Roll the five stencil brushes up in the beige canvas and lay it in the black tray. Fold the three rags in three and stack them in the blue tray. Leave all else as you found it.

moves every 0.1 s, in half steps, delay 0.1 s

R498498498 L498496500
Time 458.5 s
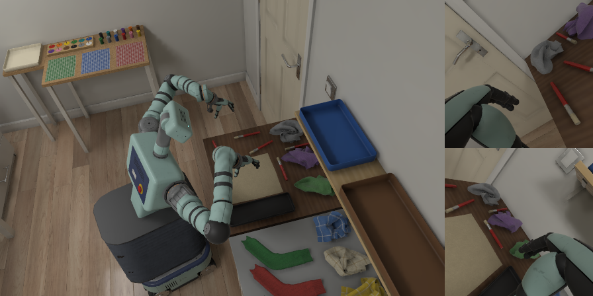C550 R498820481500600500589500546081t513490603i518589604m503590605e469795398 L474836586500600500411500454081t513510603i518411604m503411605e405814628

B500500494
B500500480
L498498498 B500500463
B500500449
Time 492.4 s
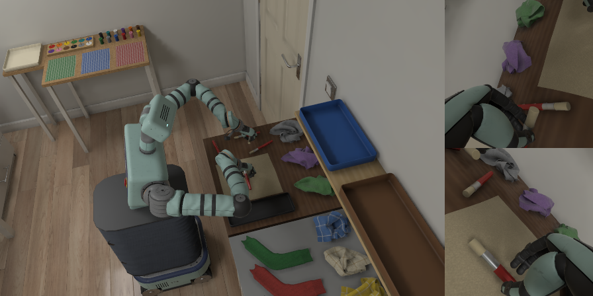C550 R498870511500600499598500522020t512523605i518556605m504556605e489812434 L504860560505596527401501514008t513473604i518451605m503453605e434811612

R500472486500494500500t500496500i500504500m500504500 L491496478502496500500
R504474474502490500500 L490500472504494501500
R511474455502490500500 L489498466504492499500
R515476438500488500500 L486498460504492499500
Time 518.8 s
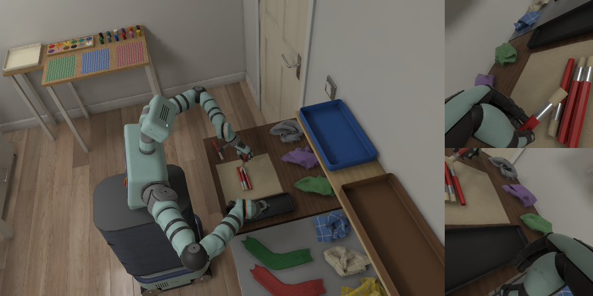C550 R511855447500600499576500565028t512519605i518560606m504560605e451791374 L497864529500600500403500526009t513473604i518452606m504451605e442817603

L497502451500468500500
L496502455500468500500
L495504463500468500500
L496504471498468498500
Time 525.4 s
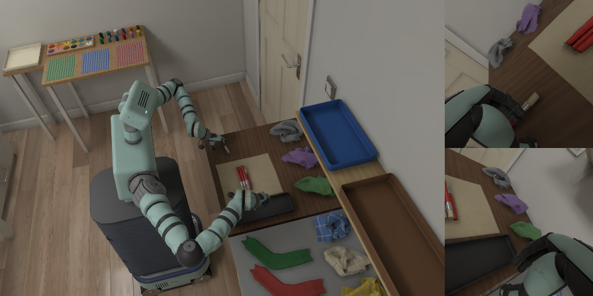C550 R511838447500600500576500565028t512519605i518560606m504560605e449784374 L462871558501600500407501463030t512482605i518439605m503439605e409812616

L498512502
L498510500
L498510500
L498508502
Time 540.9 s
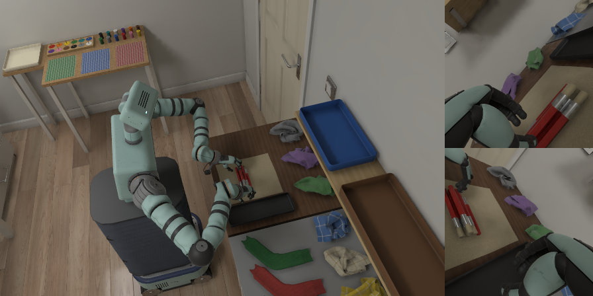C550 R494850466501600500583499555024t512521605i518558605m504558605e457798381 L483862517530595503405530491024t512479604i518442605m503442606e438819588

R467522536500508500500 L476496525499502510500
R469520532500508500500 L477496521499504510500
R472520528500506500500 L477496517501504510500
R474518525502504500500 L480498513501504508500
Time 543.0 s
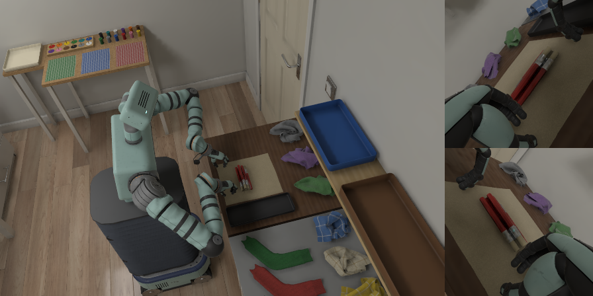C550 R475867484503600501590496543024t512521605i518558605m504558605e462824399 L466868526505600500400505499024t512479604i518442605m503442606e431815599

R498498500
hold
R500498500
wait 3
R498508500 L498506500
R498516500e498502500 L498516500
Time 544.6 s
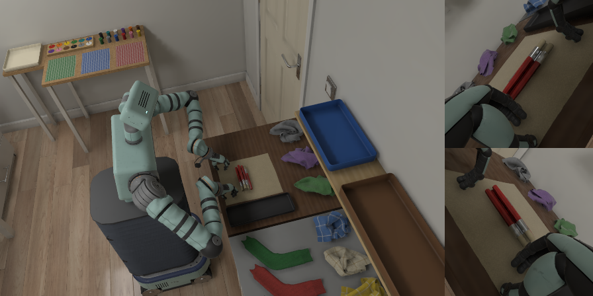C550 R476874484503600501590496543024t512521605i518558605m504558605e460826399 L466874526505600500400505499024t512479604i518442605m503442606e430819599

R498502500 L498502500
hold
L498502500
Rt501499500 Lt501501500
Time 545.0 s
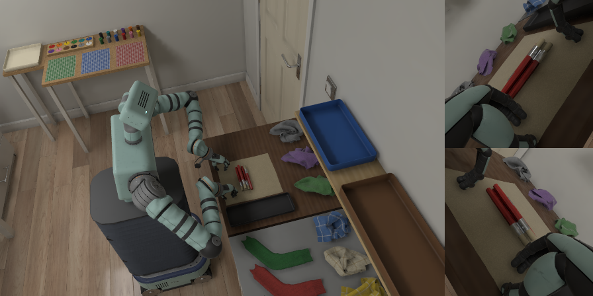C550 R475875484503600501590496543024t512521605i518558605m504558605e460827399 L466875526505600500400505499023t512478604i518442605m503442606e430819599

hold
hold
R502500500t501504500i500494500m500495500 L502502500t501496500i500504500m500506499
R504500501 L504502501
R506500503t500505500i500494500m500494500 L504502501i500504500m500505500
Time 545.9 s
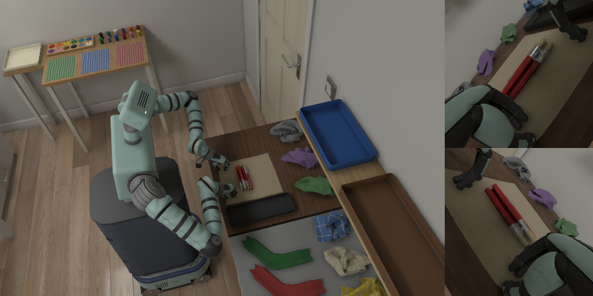C550 R476875485503600501590497543011t512525605i518548606m504549606e460826400 L467875526504600500400504499013t513475604i518449605m503451605e430819598

R504502501t500507499i500493499m500494499 Lt500496500i500505500m500505500
R504502501t500508499i500493498m500494499 L502502500t500495500i500505500m501505500
Rt500508499i500495498m500494499 Lt500495500i500505500m501505500
Ri500497499m500495500 Lt500494500i500505500m500505500
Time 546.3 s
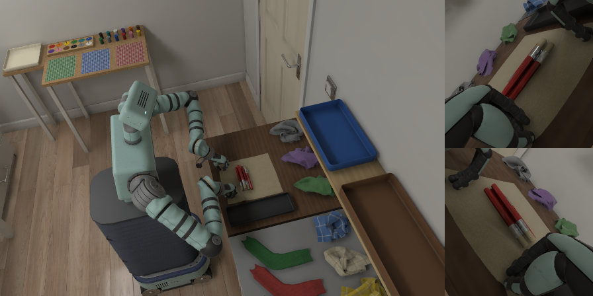C550 R477875485503600501590497543000t512530605i518541605m504542605e461826400 L468875526504600500400504499006t512473605i518454605m503456605e430819598

Rt500506500 Lt500494500i500505499m500505500
Rt501507499 Lt500493500i500506499
Rt501508499 Lt501493500
Rt501509498i499499500 Lt501492499
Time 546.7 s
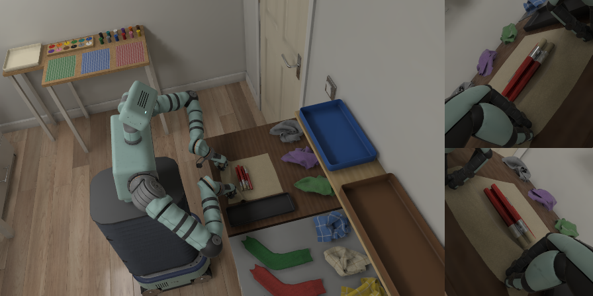C550 R477875485503600501590497543000t512532606i518540605m504539606e461826400 L468875526504600500400504499000t512469606i518460605m504461606e430819598

Rt502517494i499492497m500495497 Lt501490499
Rt503526488i498485493m501491495 L502504502t502484495i499507497m500504498
Rt504530485i497482491m501490494 Lt503475489i498513493m501508495
Rt504528486 Lt504467484i496518490m501510494
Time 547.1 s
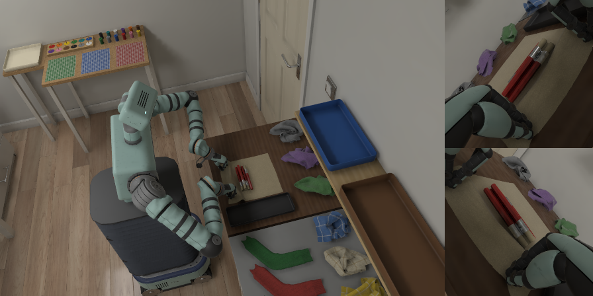C550 R477875485503600501590497543000t511538604i518540605m503537605e461826400 L468875526504600500400504499000t512466606i518461604m503462606e430819598

R500498500 L500500500502500500500
R500492500500502502500 L500494500502500502500
R502488502 L500488500500500502500t505474487
R502484502500500502500 L502484500
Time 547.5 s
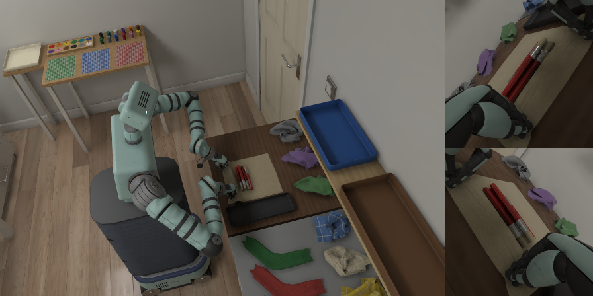C550 R478875485503600501591497542000t512540604i518539604m504537605e461826400 L468875526503600501400503499000t512460604i518462604m503462605e431818598

R502482500 L502482500500500502500
R502484500 L502484502e508480501
R502484500498500502500t501497501i499503501m500504500 L502484502500500502500t501502500i499498500m500498500e506482501
R502484500 L502484500500500502500t501503500i499496501m500496500
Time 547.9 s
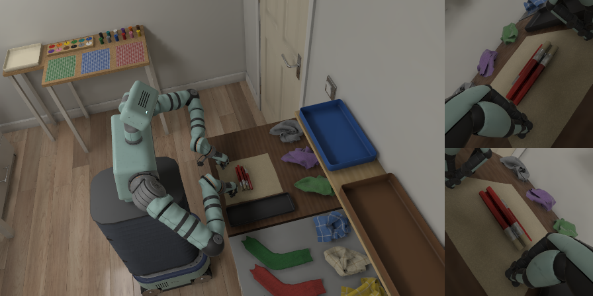C550 R479871485501600501591498542000t512540604i518539604m504537605e462824400 L469871526502600500400502499000t512460604i518462604m504462605e432815599

R502486502500500502500 L502486500500500502500
Rt500499500i500498500 Lt502495498i499504499m500500499
Rt500500499i500497499m499502501 Lt502492497i499507498
Rt500498499i501498499 Lt501497499i500503499m499500500
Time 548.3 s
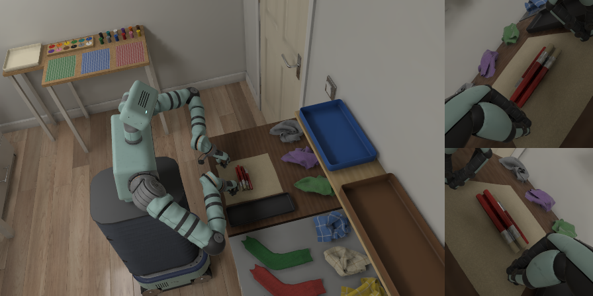C550 R479869485500600500591500542000t512539604i518544606m504540604e463823401 L470870526501600500400501499000t511462604i518457606m503459605e432814599

Rt500497500i500499500m499503501 Lt501501500i500501500m500499501
Rt500498500 Lt501502500m500498501
Rt500499500 Lt501502500i501499501
Rt500500499i500499499m499502501 Lt500500499i501500500m499499500
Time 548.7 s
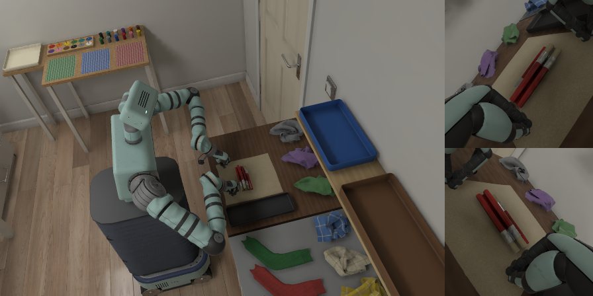C550 R479869485500600500591500542000t511538603i519543606m503540604e463823401 L470870526501600500400501499000t511462604i518458605m503459605e432814599

Rt500500499 Lt500499499
Lt500498499i500502499
hold
hold
R499496496500498500500t500500499i501502501m500502501 L493498503500502500500t501500500i500501500
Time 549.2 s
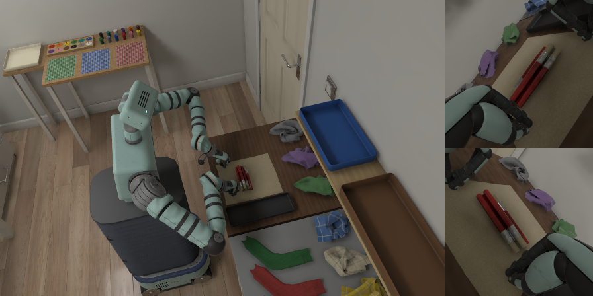C550 R479869485500600500591500542000t511537602i519540605m502541605e463823401 L470870526501600500400501499000t511462603i519458605m502459605e432814599

R497496493500496498500t500491501i502510503m499509502 L489498506500504498500t500507501i500495501m500494501
R495498493500496498500t500478502i503523503m499520502 L487498506501504496500t500517501i500486501m500485501
R495500491500496500500t500472501i502526501m499522500 L487500506501504496500t500521501i501482501m500482501
R497500492500494498500t501479500i499521499m501515499 L487500506501504496500i500487499m501486500
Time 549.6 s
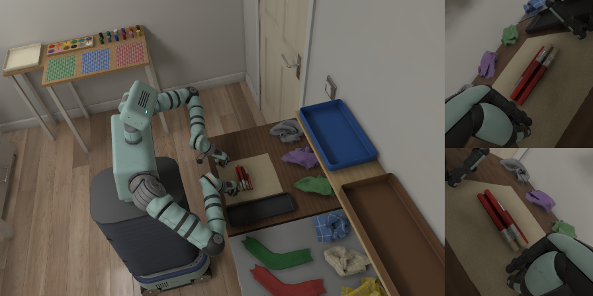C550 R479870484501600500590499544017t511524604i521554608m501554607e462822398 L468870527502600500400502501008t511471604i520451607m502450606e430814601

R497500493m502512499 L489500506500506498500i499491499
R497500493500496498500t501496500i498505498 L489500506498506498500t501503500i498496499
R497500493502494500500m501504500 L489500506499504496500
R499500494502496500500i499500499 L489500504501504496500
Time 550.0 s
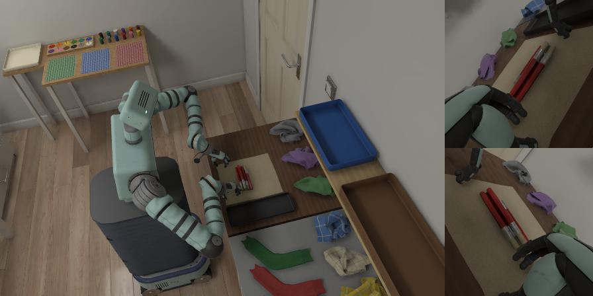C550 R479870482502600501588498548048t511509604i519569606m503569606e461821396 L466870529505600500400505505032t512483604i519439606m503439606e428814603

R499500496500496498500 L490500503500504498500t501499500i499501499
R499500496500496498500t501501501i499499500 L492500503500504498500
R499500496500496498500 L492500503501504496500i500501500
R499502496500496498500 L492502503501504496500
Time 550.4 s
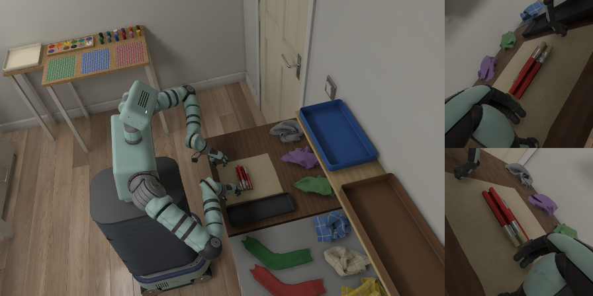C550 R479871481503600501586497551047t512509604i518569606m503569606e460820394 L464871530507600500401507508031t513482604i518440605m503439606e426814605

R499502496500496500500m501499499 L492504503500504498500
R499502496500496500500 L492504501
R499502496 L492502501498502498500
R498504498500498500500 L494504501498504498500
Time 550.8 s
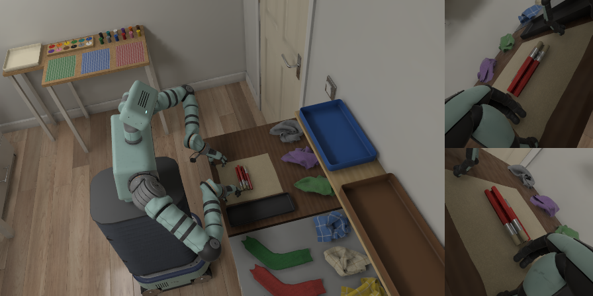C550 R479872480503600502585497553046t512510605i518568606m504568605e459820393 L463872530508600500401508511030t513482604i518440606m503439606e424815606

R498504500500496500500 L496504501
R500504500 L496504501
R500504498 L498504500
R498504500 L498504500
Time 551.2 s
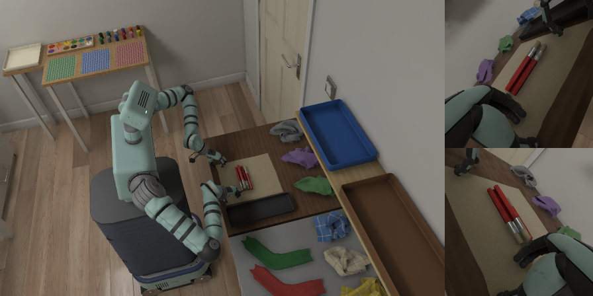C550 R479873480503600502584497555046t512510605i518568606m504568605e459820392 L462874530509600499401509512030t513482604i518440606m503439606e423816606

R498504500 L498504500
R498502500 L498504500
R498502500 L498504500
Lt500500501
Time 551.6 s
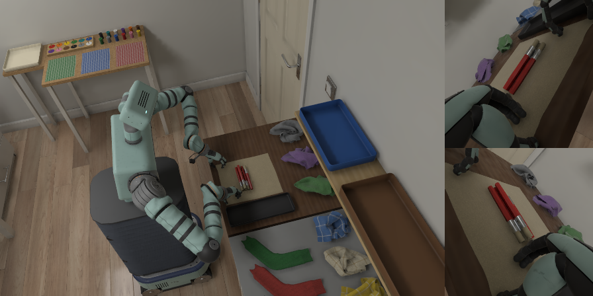C550 R479875480503600502584497555046t512510605i518568606m504568605e459821392 L462875530509600499401509512030t513482604i518440606m503439606e423816606

R498500500
L500504500
hold
Rt501502500i500499500m500499501 Li500501499m500501499
Rt501506499i500496499m500498500 L500506500t501496499i500504499m500503499
R500500502t501515498i499490498m500495499 L502506500t501490498i499507499m501505499
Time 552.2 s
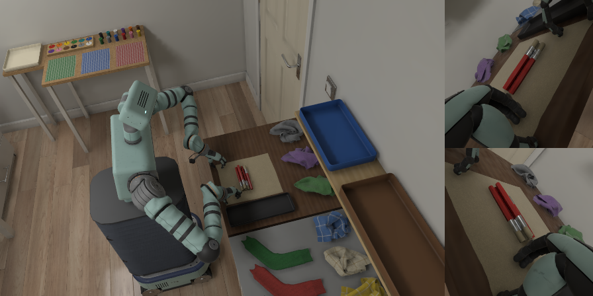C550 R479875480503600501584497555045t512510605i518568606m504568605e459821392 L462875530509600499401509512029t512481604i518441605m503440605e423816606

R502500502t500501500i500500499m500499500 Lt502484496i499510498m501506498
Rt500496500i500503500m500501500 Lt502481495i499510497m500505498
Rt500492501i500505501 L502502500t500506502i500495501m500497501
Rt500493501 Lt499514504
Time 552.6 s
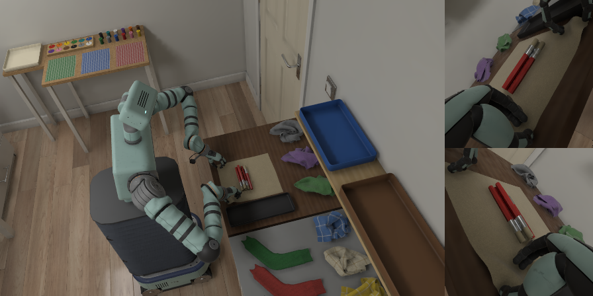C550 R479875480503600502584497555038t513516604i518566605m504566605e459821393 L463876530509600499401509512006t514466601i517451603m504446603e423817606

Rt500494500 Lt499518504
Rt500498500i500498500m500498500 Lt499515503i501498501m500501500
Rt500506500i500497500m500499500 Lt499514502
R500500502t501514498i500493499m500497499 L498504500t499513502i500501500
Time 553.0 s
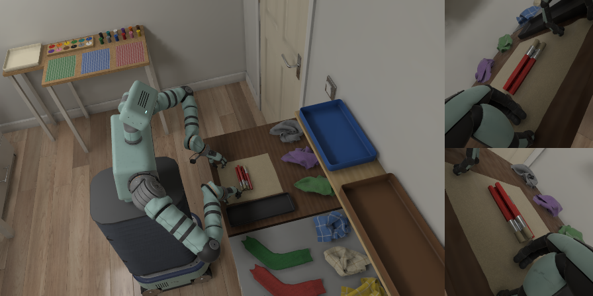C550 R479875480503600502584497555043t513511604i517567605m504567605e459821393 L463875530509600499401509512020t513474603i517442605m504441605e423816606

R502498502t500504500i500498500m500499500 Lt499513502
Rt500498500i500502500 L498504500
R500498502t500493501 Lt499512501
Rt500495501i500501500m500499500 L498506502t500504501i500502500m500501500
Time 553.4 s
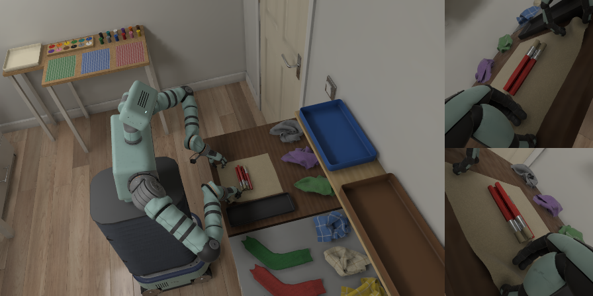C550 R479875481503600502584497555035t513517604i517564605m504565605e459821393 L463875530509600499401509512024t512479605i518443605m504443605e424816605

Ri500499500 Lt501494499i500504499
Lt502483496i500510498m500504499
R500500502 L500506500t503474491i500514495m500507497
Li500512495m500507497
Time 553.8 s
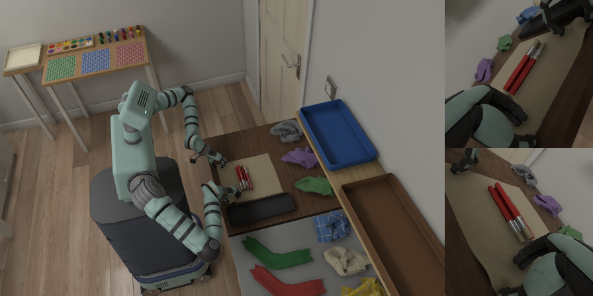C550 R479875481503600502584497555037t513514605i517564605m504564605e459821393 L463875530509600499401509512017t513476604i518447604m504445605e424816606

R500500500 Lt499511503i500492502m500498501
R500500500 Lt498519506i500489504m500495503
Rt500501500 Lt499520505i500491503m500494503
Lt499515503m500498501
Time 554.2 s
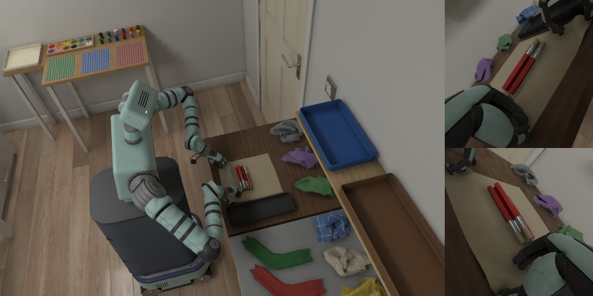C550 R480875481503600501584497555038t513513605i517564605m504564605e459821393 L464875530509600499401509512011t513469603i518446605m504445605e424816605

Rt500502500 Lt499513503i500499500
Lt500506502i500502500m500502500
Rt500509499i500495500m500498500e506496503 L500504500
R500500502t501518496i500489498m500495499 Le506496499
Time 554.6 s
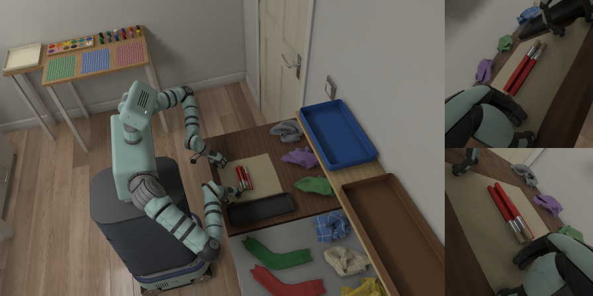C550 R480875481503600502584497555038t513513605i517564605m504564605e460820393 L464875530509600499401509512016t513474604i518445606m504445606e424816605

Rt502527492i500484496m500491498 Li500501500
R502498500t500497501i500503501m500500501
Ri500508502 Lt500505502
hold
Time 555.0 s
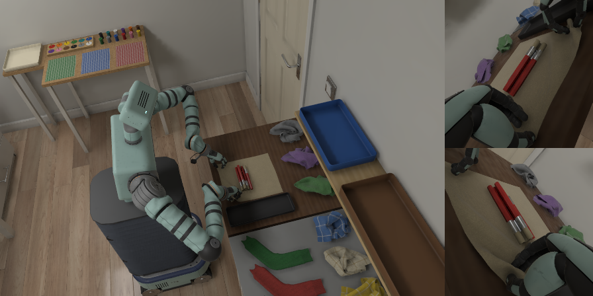C550 R480875481503600502584497555016t513528602i518555604m504559605e460820393 L464875530509600499401509512016t513474604i518446606m504446606e425815605

Lt500506502
R500500502t500495500 L500506502t500506501
Rt500495500
hold
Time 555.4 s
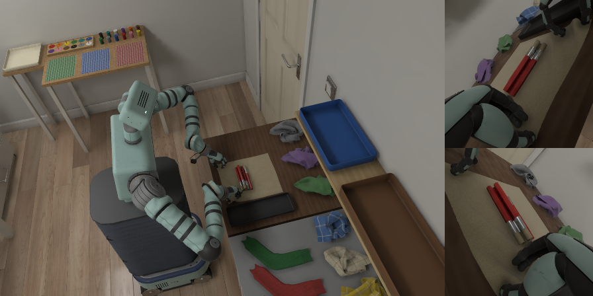C550 R480875481503600502584497555030t513519604i518561605m504562606e460820394 L464874530509600499401509512016t513474605i518446606m504446606e425815605

Lt499506501
hold
L498502500t499506501
L498494500502500502500t499507500
L500488500501502504500
L500484500t500502500
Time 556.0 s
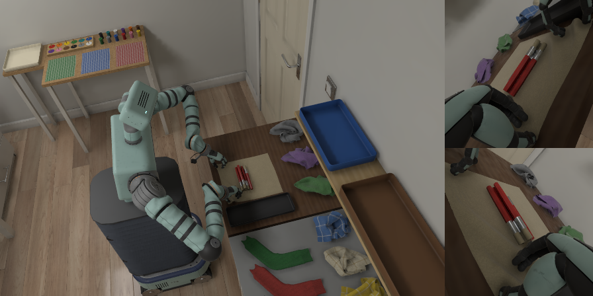C550 R480875481503600502584497555033t512516604i518561605m504562606e460820394 L464874530507600499401507512020t512479605i518446606m504446606e426814605

L500486500500500502500t500501500i500495500m500495500
Lt501505500i500490500m500490500
L502496502500500502500t501510500i500486500m500486500
Rt501499501 L504498503
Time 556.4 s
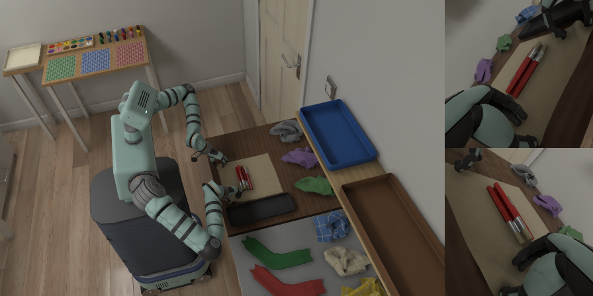C550 R480875481503600502584497555033t512516604i518561605m504562606e460820394 L464872530506600499401506513031t513483605i518440606m504439606e426813605

L504498503
L504498503502502500500t500503499
L504498503502502502500
R498500500t501499500 L504500503
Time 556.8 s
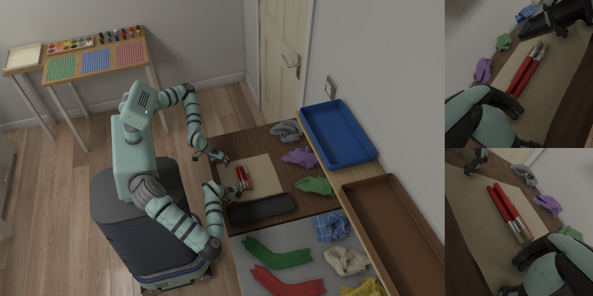C550 R480875481503600502584497555032t512517605i518561605m504562606e460820394 L466872531505600500401505514046t513490605i518432606m504431606e426812606

L506500503
L504498503
L502498502
L502498502500502502500
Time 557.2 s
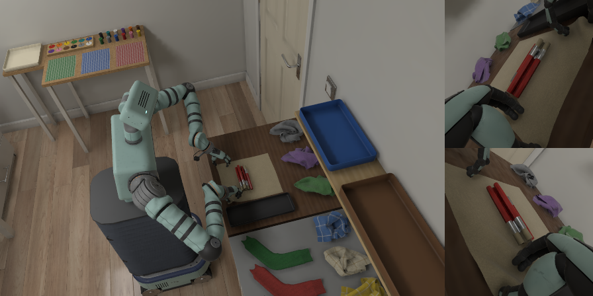C550 R480875481503600502584497555033t513516605i518561605m504562606e460820394 L467873531504600500401504514047t513491604i518431606m504431606e426811606

L502500500
hold
Rt501500500 L500502500
L500504500
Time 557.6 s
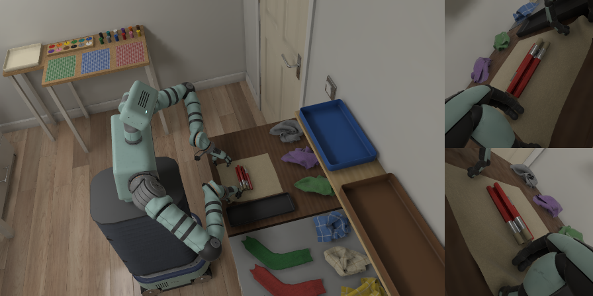C550 R480875481503600502584497555033t513516605i518561605m504562606e460820394 L467873531503600500401503515047t513491604i518431606m504431606e426811606

L498506500
L498508500
L498506500
hold
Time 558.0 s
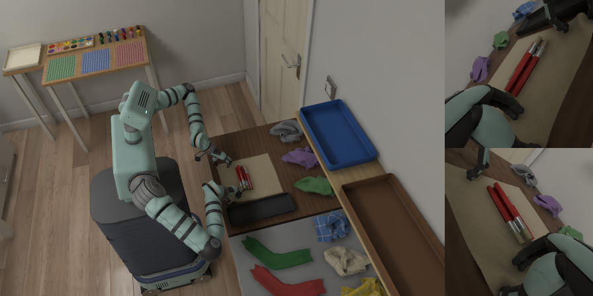C550 R480875481503600502584497555032t513517605i518561605m504562606e460820394 L468875531503600500401503515047t513491604i518431606m504431606e426812606

hold
Lt500496500i500502499m500501499
L500500500t500492500i500505499m500503499
Lt500498501i500501500m500501500
L502500500
Lt500499500i500500501m500502500
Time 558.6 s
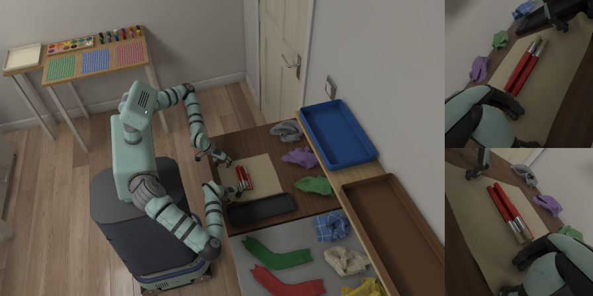C550 R480875481503600502584497555032t513517605i518561605m504562606e460820394 L468875531503600500401503515041t512487604i518435605m504433605e426812605

Lt501495500i500504500m500502500
Lt500498500i500501500
Rt501500500 L502502500
Lt500498500i500501500m500502500
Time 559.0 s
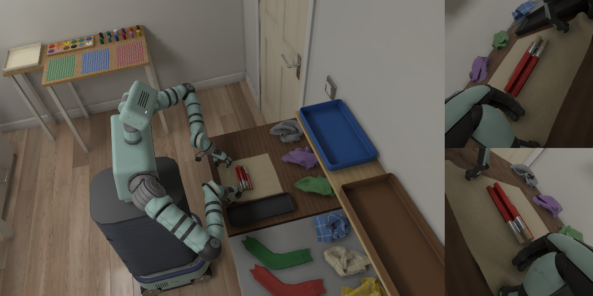C550 R480875481503600502584497555032t513517605i518561605m504562606e460820394 L468875531503600500401503515040t512487605i518435605m504434605e427812605

Lt501493499i500505499
L502502502t501483497i500511498m500505499
Lt502474494i499516496m500508498
L500500500t500502501i500496501m500500501
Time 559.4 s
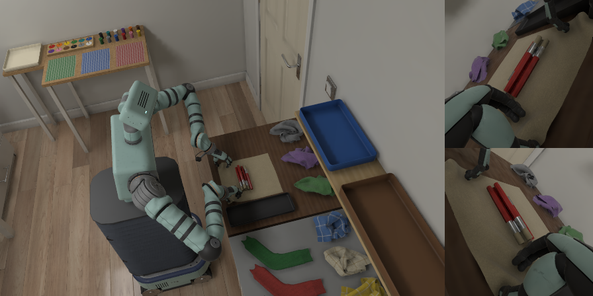C550 R480875481503600502584497555032t513517605i518561605m504562606e460820394 L468875531502600500401503515032t513483604i518440605m504437605e427812605

Lt500512502i500491502m500497501
L500496500t499515503
Lt500511501
Lt500508501
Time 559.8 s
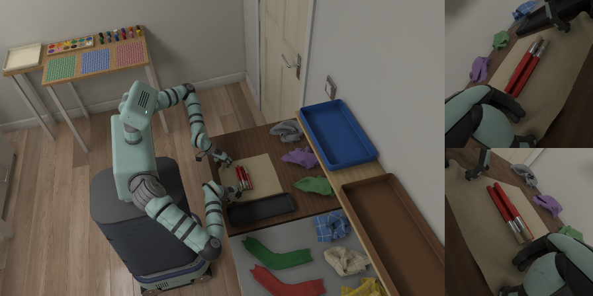C550 R480875481503600502584497555032t513517604i518561605m504562606e460820394 L469875531503600500401503515031t513481604i518438605m504437605e427812605

Lt500505501i500502500m500502500
Li500502500
hold
Rt501501500 L500502500t500502500
hold
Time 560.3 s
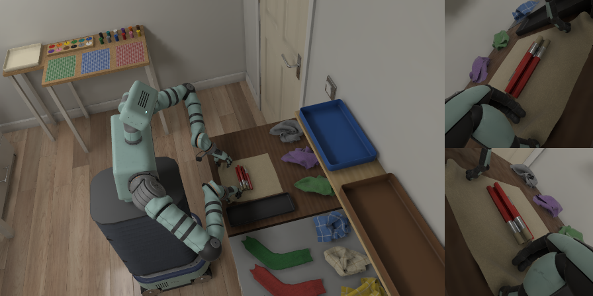C550 R480875481503600502584497555032t513517604i518561605m504562606e460820394 L469875531503600500401503515034t513485605i518439605m504439605e427812605

Lt500501500
Lt500499500
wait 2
R498498500505500493500 L498500500499500490500t500499500
R498496500508500487500t500502500i500498500m500498500 L498498502498500484500t500497500i500502500m500502500
R498498500505500491500t500505499i500497499m500498499 L498500502498500488500m500501500
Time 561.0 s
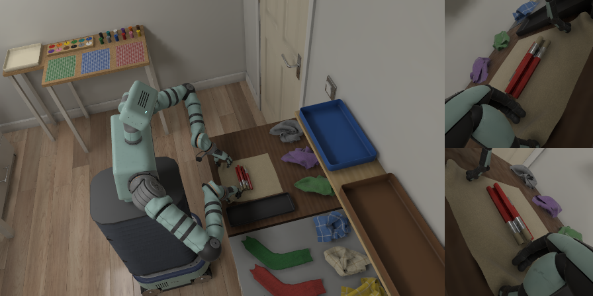C550 R480875481505600503584494555032t513517604i518561605m504562606e459821393 L469875531505600499401505515035t512486605i518439605m504439605e426813605

Rt500510498i500493499m500496499 Lt501491499i500506499m500503499
Rt500501500i500499500m500499500 Lt501485497i500509498m500505499
Ri500502501 Lt502483496i500510497m500506498
Rt500495501 Lt500503501i500496501m500499501
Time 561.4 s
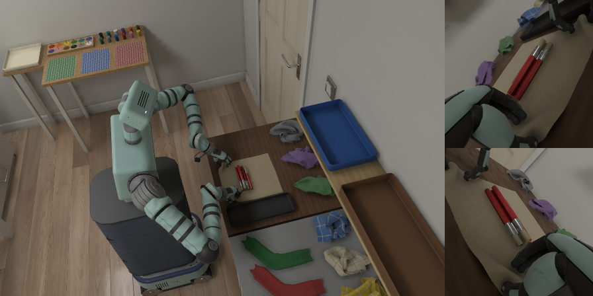C550 R480875481509599505583490555022t513523604i518557605m504559605e458822392 L469875531510599499402510515018t513475603i518446604m504443604e425814606

hold
Rt500495501 Lm500496501
Rt500498501i500499500 Li500499500m499500500
Rt500504499i500496499m500498499 L500500500m500501500
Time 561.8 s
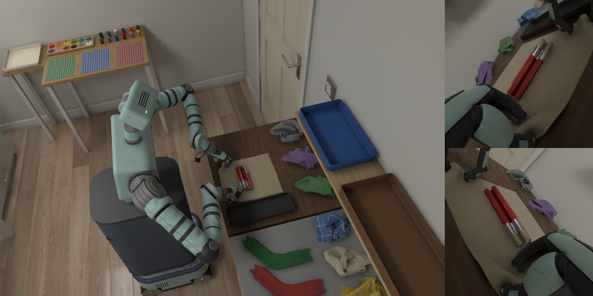C550 R480874481509599505583490554027t513520604i518560606m504559605e458822392 L469875531511599498402511515023t513476604i518441605m504441605e425814606

R500500500t500501500i500497500m500497500 Lt500501501i500503500m500503500
Rt500502500i500498500m500499500 Lt500498500i500502500m500501500
Rt500506499i500496499m500498500 Lt500492498i500505499m500502499
Rt500499501i500499500m499500500 Lt501486496i500509497m500504498
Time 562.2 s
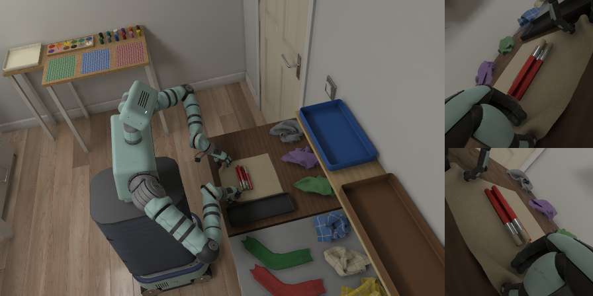C550 R480874481509599505583490554023t513522604i517557605m504557605e458822392 L469874531511599498402511515022t513477604i518443605m503443605e425814606

Rt500504499i500496499m500497499 Lt501485495i500509497m500505498
Rt500498501i500501501m500499500 Lt501490497
Rt500503500i500498500m500498500 Lm500502500
Rt500499501i500500501 Lt500497499i500503499m500502500
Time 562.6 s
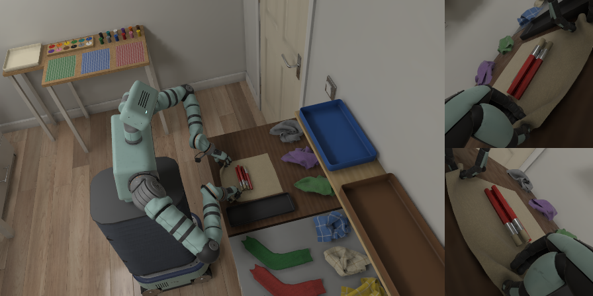C550 R480875481509599505583490554017t513525604i517555605m504556605e458822392 L470875531511599498402511515001t514463600i518451603m503448603e425814606

Rt500502500i500497500 Lt500496499
R500498502t501508498i500493498m500497499 L500498500t500497500i500504500
Rt500501500i500498499m500498500 Lm500501500
Rt499500500i500499500m500499500 Lt501495499i499505499m500502500
